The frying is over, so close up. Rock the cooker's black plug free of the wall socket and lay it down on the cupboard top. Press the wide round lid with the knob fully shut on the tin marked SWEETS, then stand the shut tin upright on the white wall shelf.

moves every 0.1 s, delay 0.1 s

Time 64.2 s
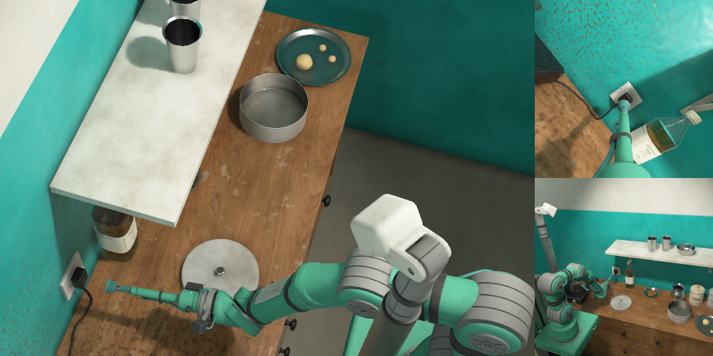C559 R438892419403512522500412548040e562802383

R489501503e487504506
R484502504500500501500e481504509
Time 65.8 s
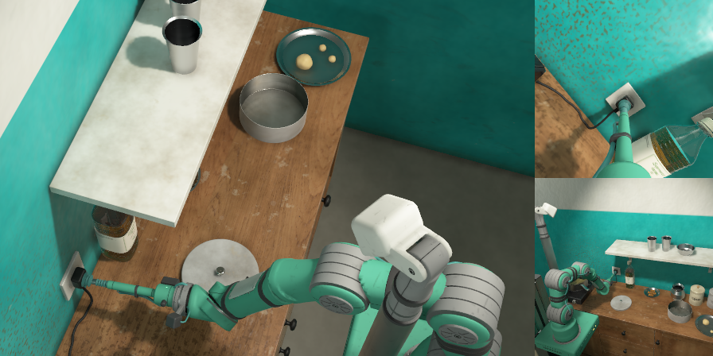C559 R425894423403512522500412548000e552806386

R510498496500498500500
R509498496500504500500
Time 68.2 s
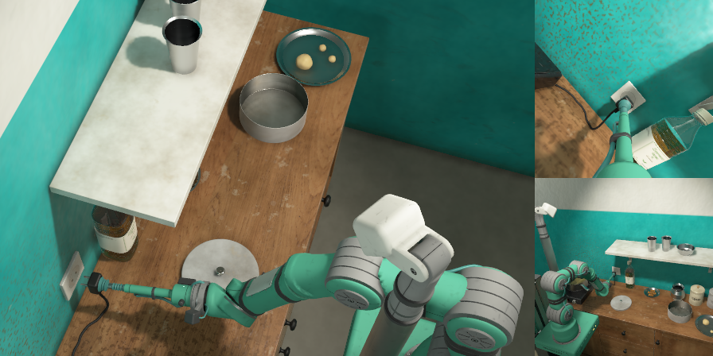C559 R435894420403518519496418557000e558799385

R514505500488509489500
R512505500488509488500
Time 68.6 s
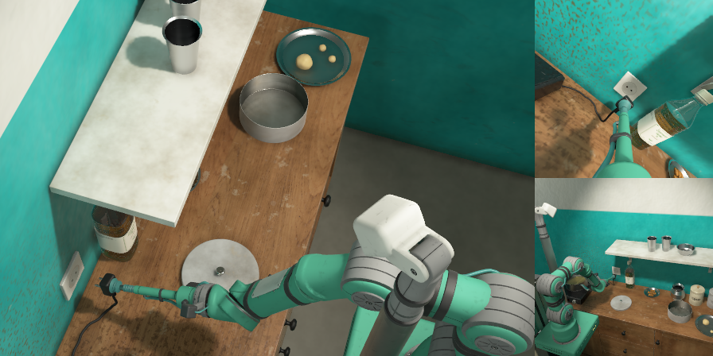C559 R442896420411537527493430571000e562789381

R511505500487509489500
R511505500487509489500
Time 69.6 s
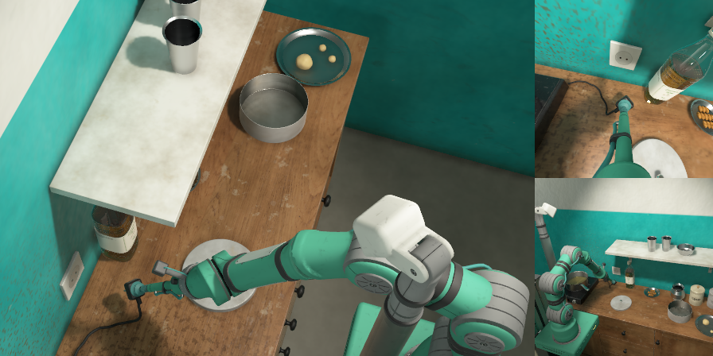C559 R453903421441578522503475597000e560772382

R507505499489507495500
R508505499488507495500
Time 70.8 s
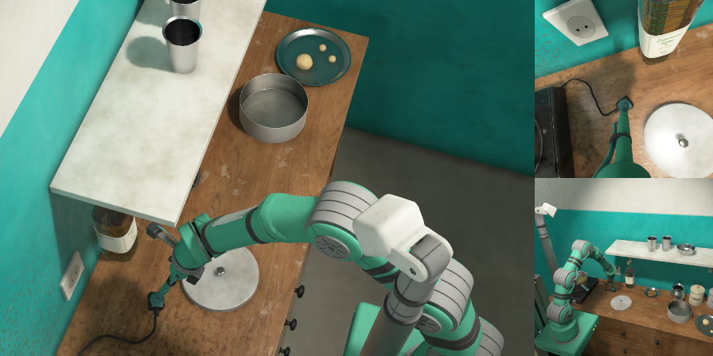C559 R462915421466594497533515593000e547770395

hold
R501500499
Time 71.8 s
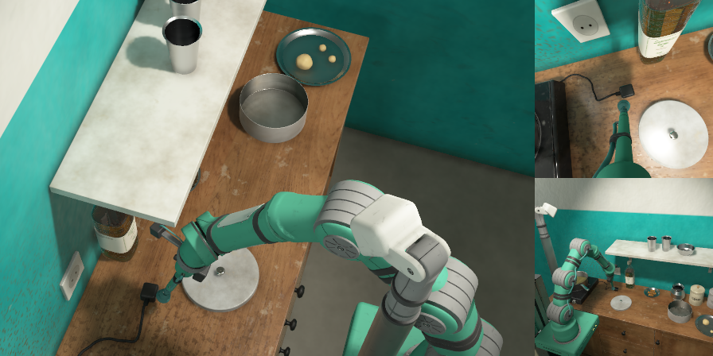C559 R468910421468595501529509595040e550766393

R538490509510490497500
R542495510511490497500
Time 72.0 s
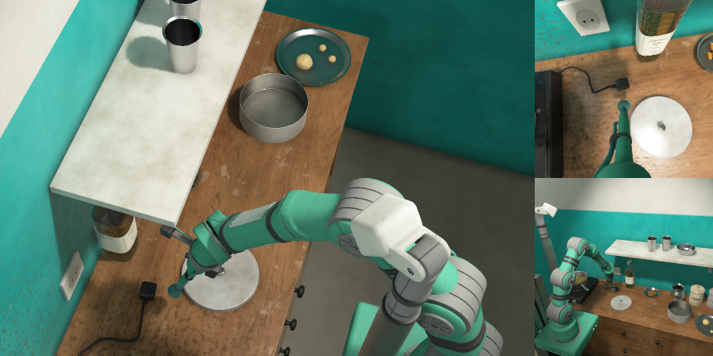C559 R475907423468595505523503597040e555762391

R544499511510491496500
R545503511508491496500
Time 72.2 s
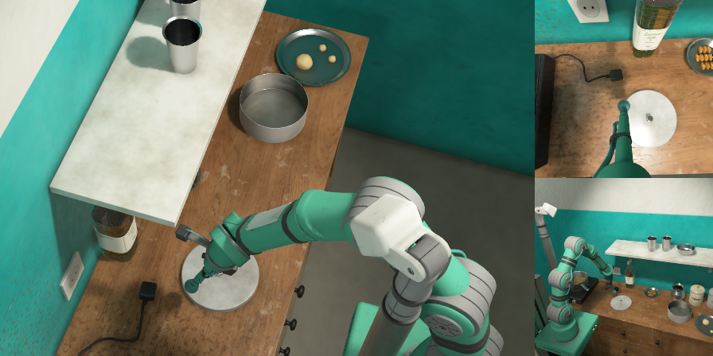C559 R484907426470595510515494599040e560759390

R543505511506492496500
R539505509505494495500
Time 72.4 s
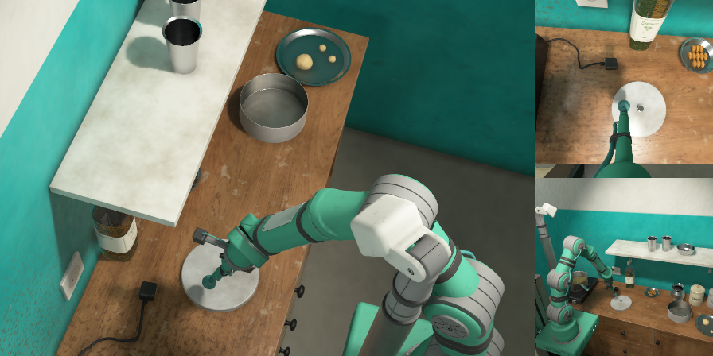C559 R494908429471595513508489599040e565757390

R533505507504495496500
R526505506503497497500
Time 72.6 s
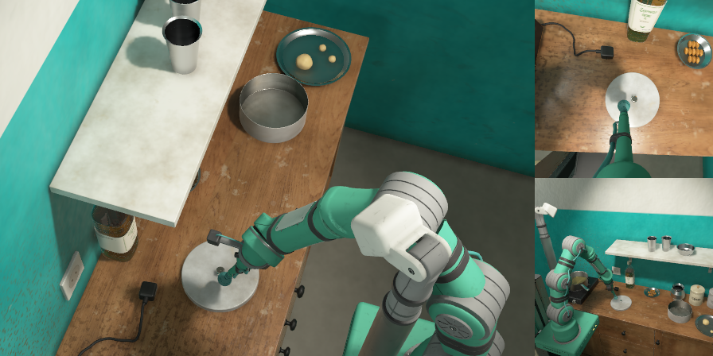C559 R502909431473595515503485599040e568755390

R519504505502498497500
R510502502
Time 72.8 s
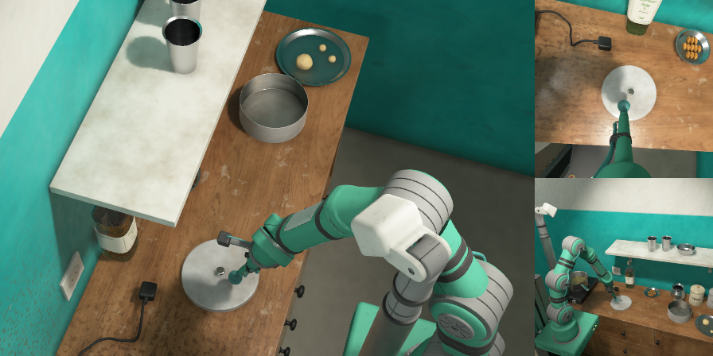C559 R507910433475595516501483599040e570755391

hold
hold
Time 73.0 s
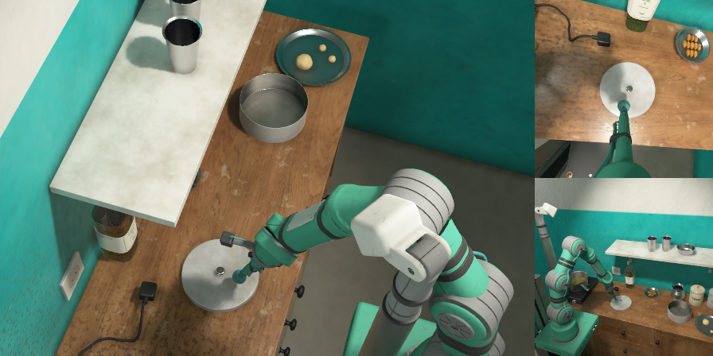C559 R508910433476596516500483599040e570755391

hold
R498506500499500498460
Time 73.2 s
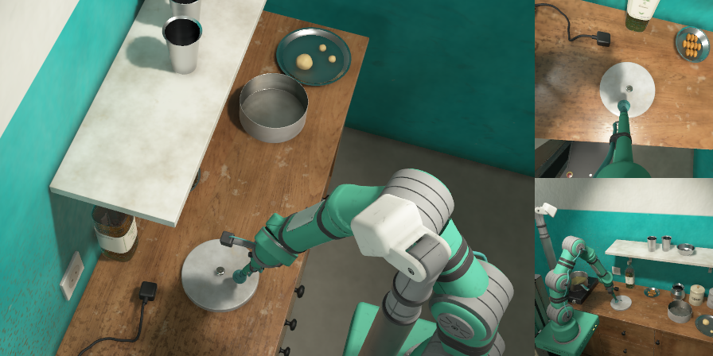C559 R508910433476596517500483599040e570755391

R496514501498500497500
R495519502497500497500
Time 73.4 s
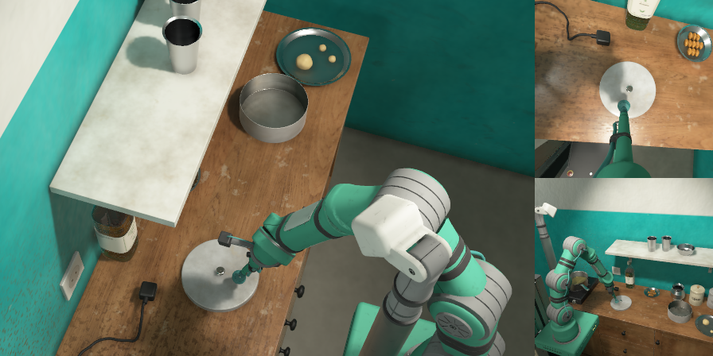C559 R507912434478596515500484599040e569756392

R497519501497500497500
R498516500
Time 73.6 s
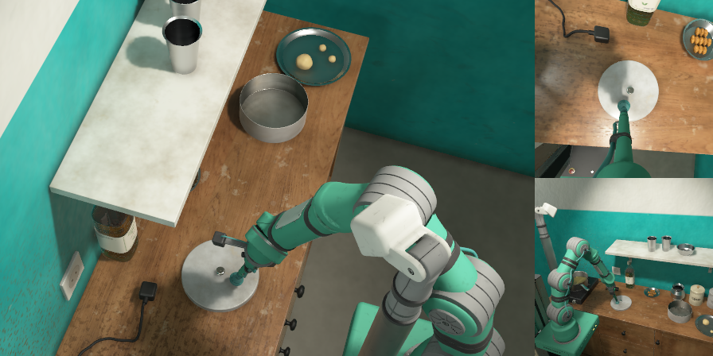C559 R506917434480597513500487599000e565759395

R499513500500500499500
R500509500500500499500
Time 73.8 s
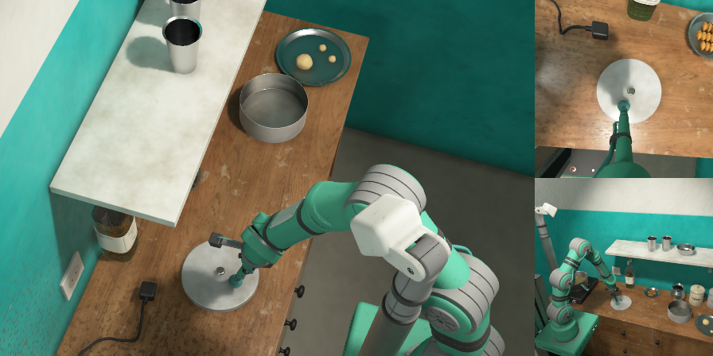C559 R506920435481597512500488599000e562761397

R500506499
hold
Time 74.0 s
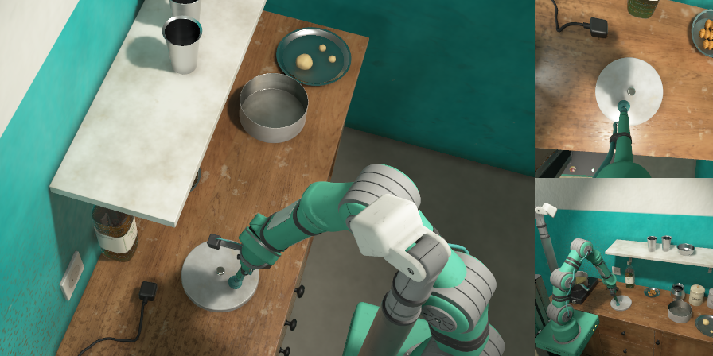C559 R505922435482598512499488599000e560763398

hold
hold
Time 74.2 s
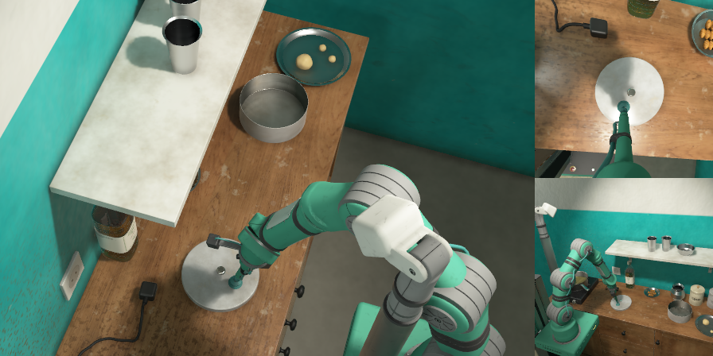C559 R505922435482598512499488599000e560763398

R503496503
R505489508501502501500
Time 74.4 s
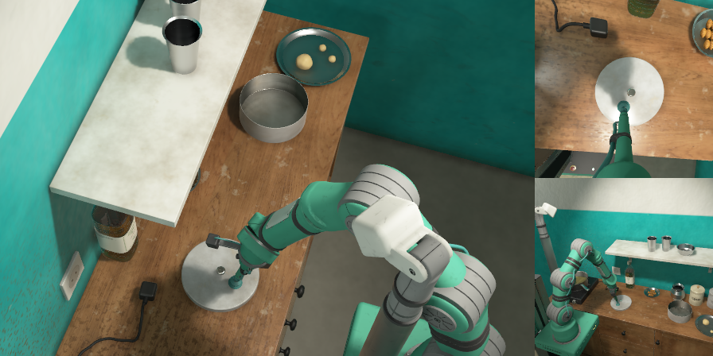C559 R506922435483598511499488599000e560763398

R506479514500504501500
R507472519500505500500
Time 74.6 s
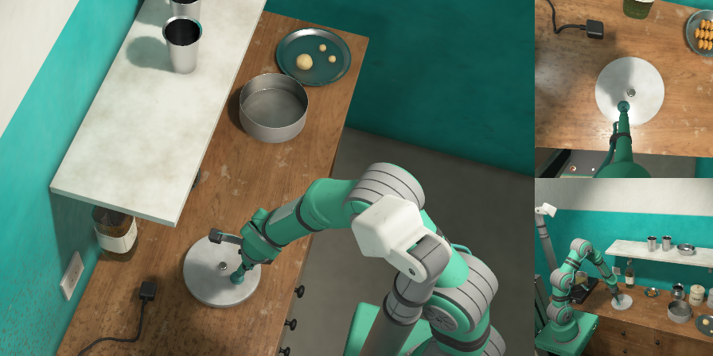C559 R507919438482598512501488599000e561762398

R508466526500506499500
R510464532500506499500
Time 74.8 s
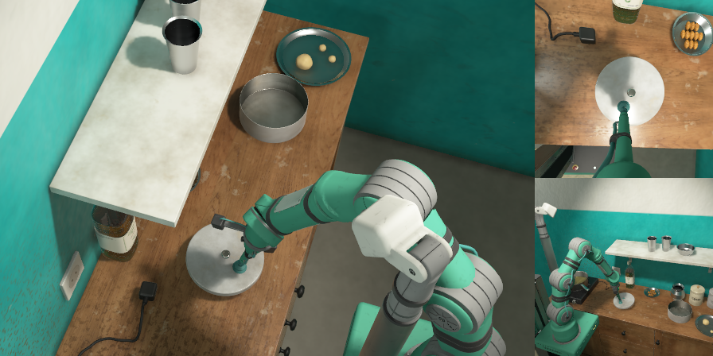C559 R508912443483598512505489599000e565759398

R511466538500507499500
R513472542500508499500
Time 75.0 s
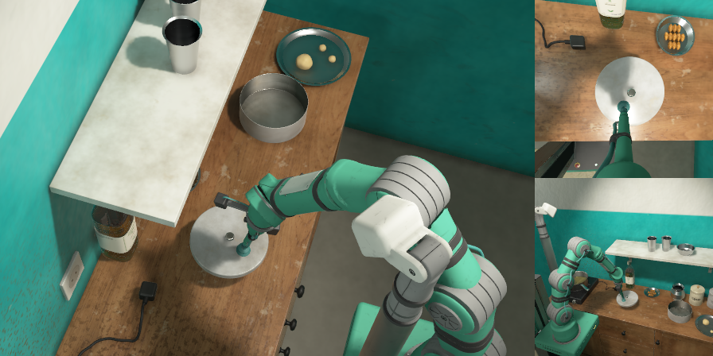C559 R510904451484598512510489599000e569757398

R513479546501508499500
R513485548501507500500
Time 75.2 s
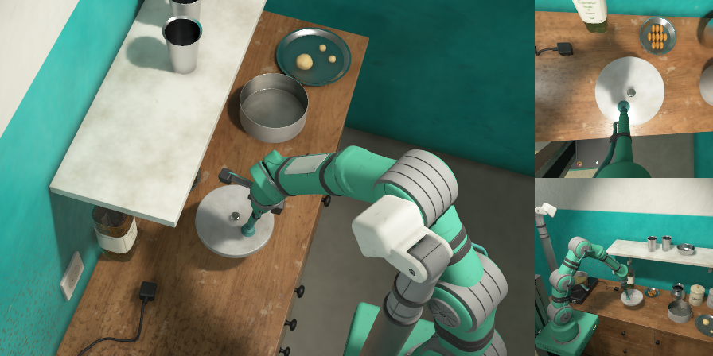C559 R512900458485598513515490598000e572756400

R514492549501507500500
R514497550501508500500
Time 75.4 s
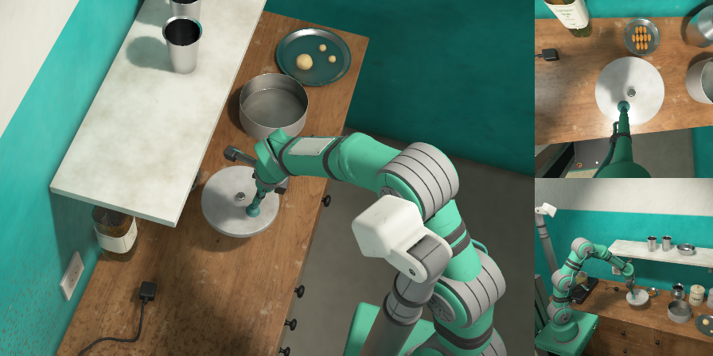C559 R515896471486598513521490597000e573757404

R514500550501508500500
R514499550501507500500
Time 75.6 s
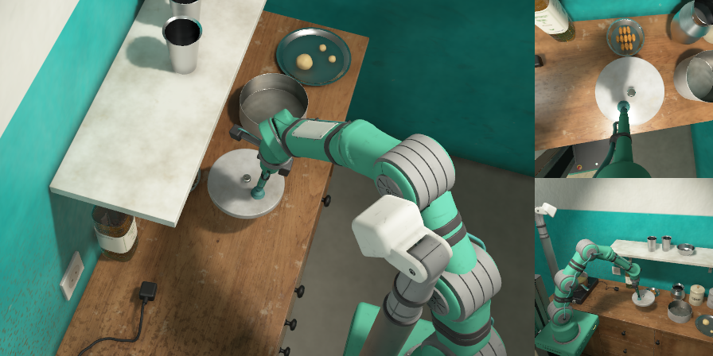C559 R518896483488598513527490596000e573759410

R514499550501507500500
R513499550502507500500
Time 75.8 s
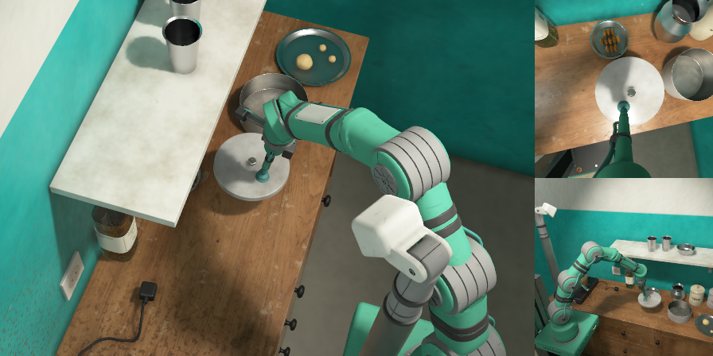C559 R520896491488598514531491595000e573763416

R513499550502507500500
R514499550501507500500
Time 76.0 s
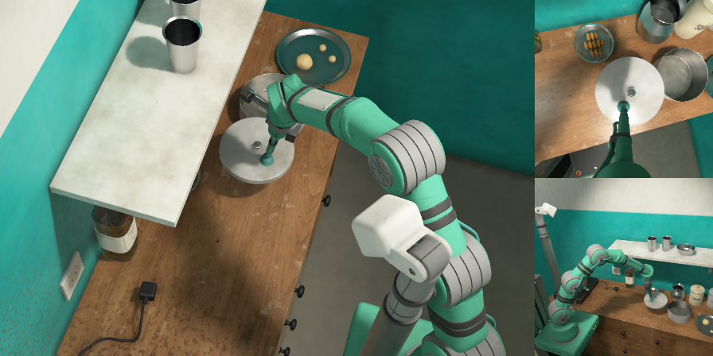C559 R523896506490598515537490592000e573767423

R515500550501507500500
R514500550502507501500
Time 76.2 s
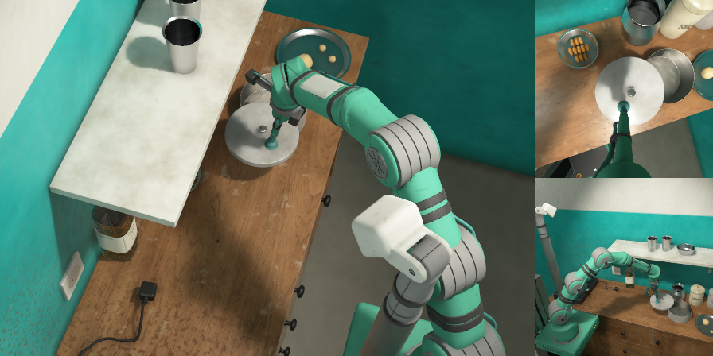C559 R526897517491599514542491590000e573772429

R513500548502507500500
R512502545501507500500
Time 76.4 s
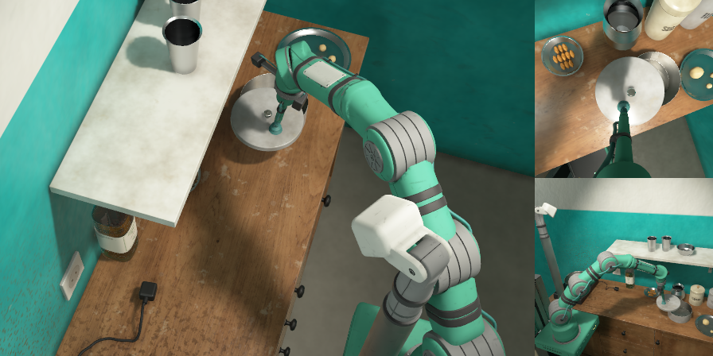C559 R529897528491598515547491588000e574778436

R510506538501505500500
R508509529501503500500
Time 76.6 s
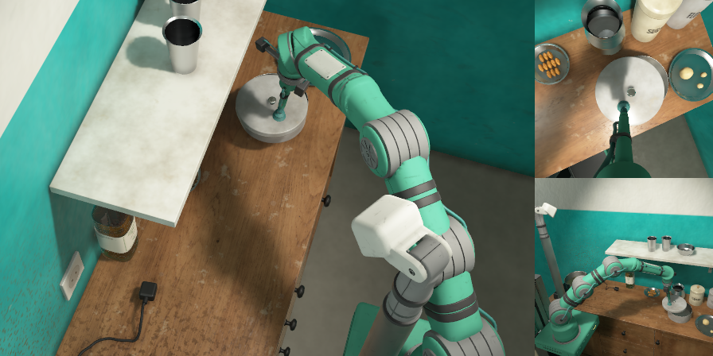C559 R531898538493599515551491585000e574786442

R506508519501502500500
R504506512
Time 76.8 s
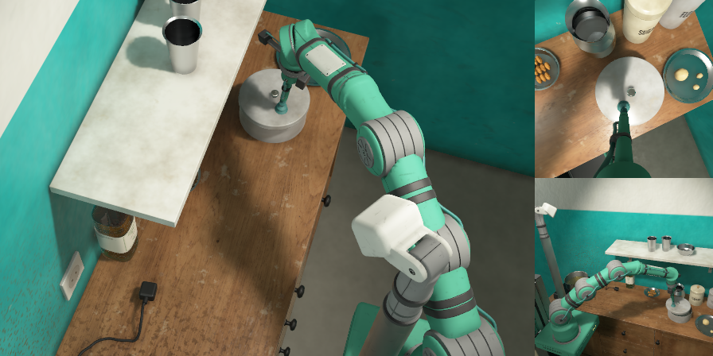C559 R532900544493599515553491584000e574793447

R502502505501501500500
R501500500
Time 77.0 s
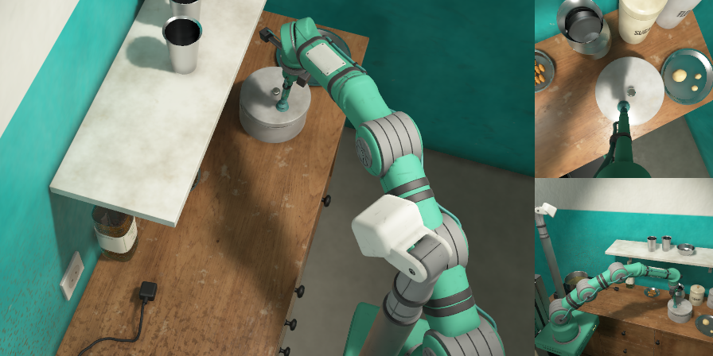C559 R533901546494599515553491584000e574796449

hold
hold
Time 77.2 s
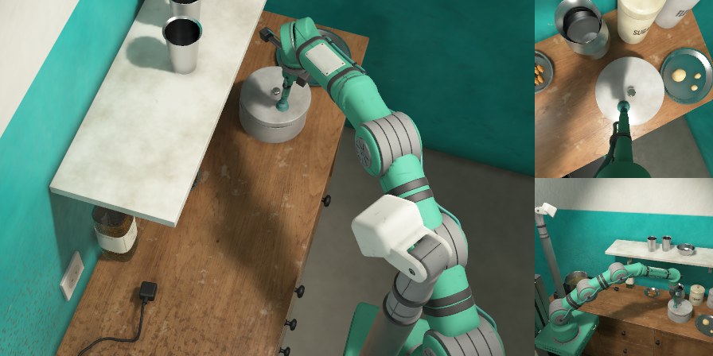C559 R533902546494599515554491584000e574797449

hold
R499500500500500501500
R498502501499500501500
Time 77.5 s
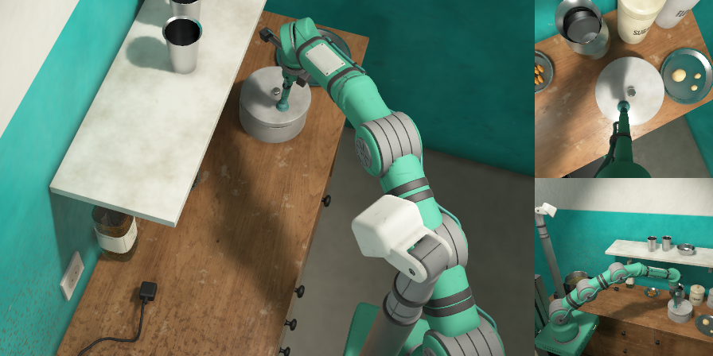C559 R533902546494599515554491584000e574797449

R499503501
R500504499
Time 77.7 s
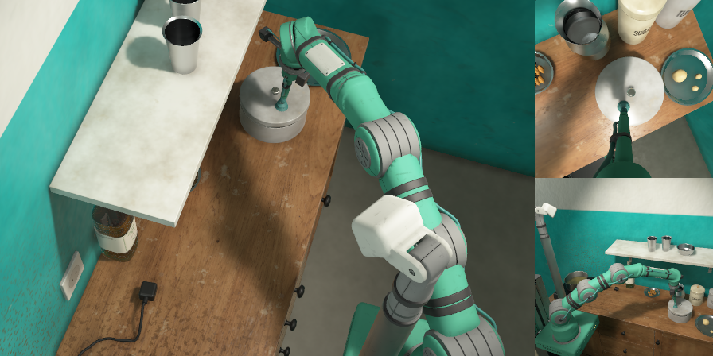C559 R532902547493599514554492584000e573799450

R500503499
R500504499
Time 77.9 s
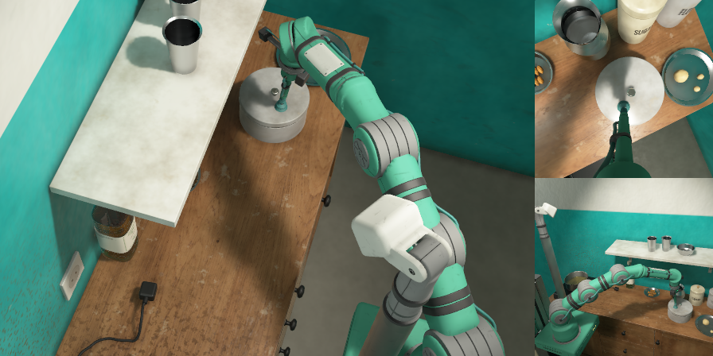C559 R532903547493599513554492584000e573800450

R501504499
R501504498
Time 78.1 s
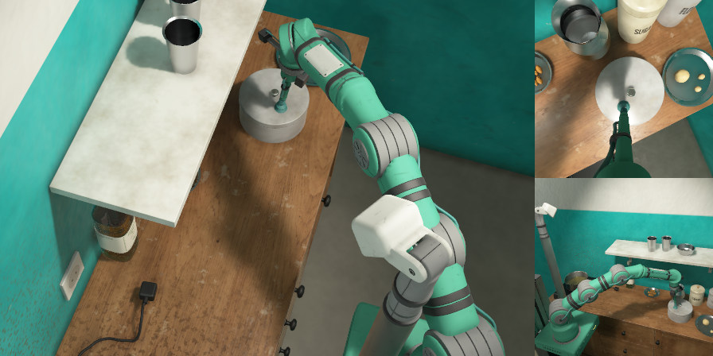C559 R532904547493599514554492584000e573801451

R501504498
R500504498
